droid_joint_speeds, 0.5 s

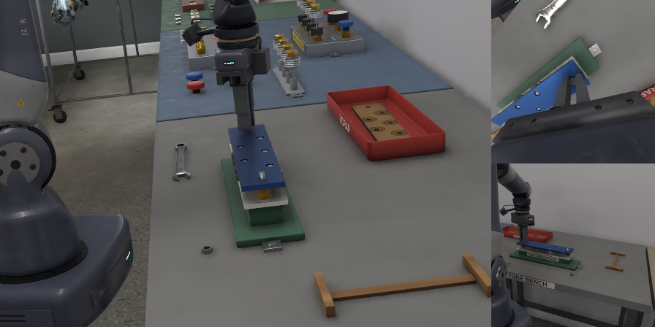R joints -28 13 99 0 68 33, 375 170 88, 1 0 -100, 8 100 0, 12. Torso joints 399. Base. Camera 620 -1034 454, -19 92 -34, 98 17 -9

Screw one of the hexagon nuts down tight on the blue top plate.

[0.00, 0.00, 0.00, -0.01, 0.00, 2.02, 1.00, 0.000, 0.000, 0.000, 0.000]
